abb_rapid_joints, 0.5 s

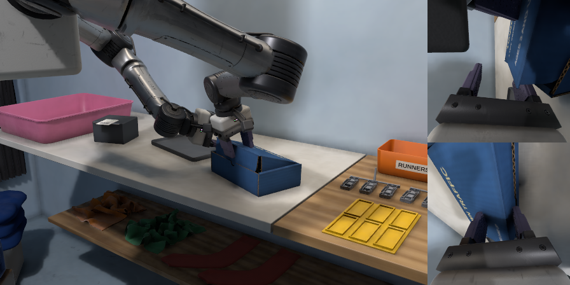R joints 66 12 -96 88 50 -76 -8, 515 25 92, 29 1 -96, -96 -3 -29, 51. L joints 64 36 -115 103 -30 -63 28, 546 131 101, 93 -22 -29, -28 6 -96, 61. Torso joints 411. Base. Camera -91 -892 431, 48 83 -28, 86 -50 -1
T_ROB_R: MoveAbsJ [65.8,12.4,-96.2,88.4,49.6,-75.5,-8.2], vmax, fine, tool0;
T_ROB_R: g_MoveTo 50.9;
T_ROB_L: MoveAbsJ [63.9,35.8,-115.4,103.0,-30.3,-63.5,27.6], vmax, fine, tool0;
T_ROB_L: g_MoveTo 60.7;
Set_torso [411.1];
Set_base [0.0,0.0,0.0];

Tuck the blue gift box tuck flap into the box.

T_ROB_R: MoveAbsJ [64.1,11.6,-96.0,84.9,56.9,-75.6,-12.2], vmax, fine, tool0;
T_ROB_R: g_MoveTo 48.3;
T_ROB_L: MoveAbsJ [63.5,35.4,-115.9,102.7,-29.7,-63.7,27.0], vmax, fine, tool0;
T_ROB_L: g_MoveTo 64.5;
Set_base [-0.1,0.0,0.0];
